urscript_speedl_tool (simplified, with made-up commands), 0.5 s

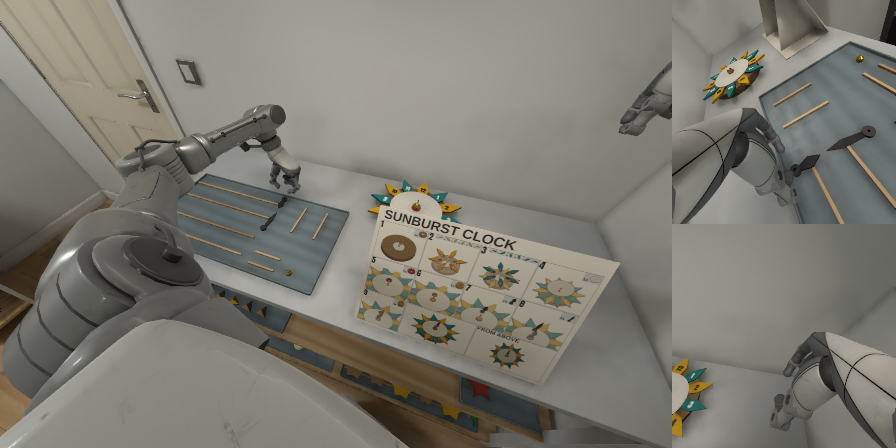R 512 214 421, -11 99 9, 66 0 75, 17, tips 16 28 122, 18 74 124, 7 47 80, -11 44 72. L -184 568 665, -23 97 -3, -92 -21 33, 16, tips 16 -28 123, 18 -73 124, 7 -47 80, -11 -43 72. Base. Head 35 48. Camera 1478, 0 75 66, 100 0 0

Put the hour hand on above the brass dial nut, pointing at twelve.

right: speedl(in_tool([-0.001, 0.000, 0.000, 0.00, 0.00, 0.00]), a=5)
right: rq_move(214)
right: set_thumb([0.000, 0.000, 0.000])
right: set_index([0.000, 0.000, 0.000])
right: set_middle([0.000, 0.000, 0.000])
right: set_ring([0.000, 0.000, 0.000])
left: speedl(in_tool([-0.007, -0.002, 0.045, -0.01, 0.00, 0.01]), a=5)
left: rq_move(215)
left: set_thumb([0.000, 0.000, 0.000])
left: set_index([0.000, 0.000, 0.000])
left: set_middle([0.000, 0.000, 0.000])
left: set_ring([0.000, 0.000, 0.000])
set_base([0.000, 0.000, 0.000])
set_head([0.00, 0.00])
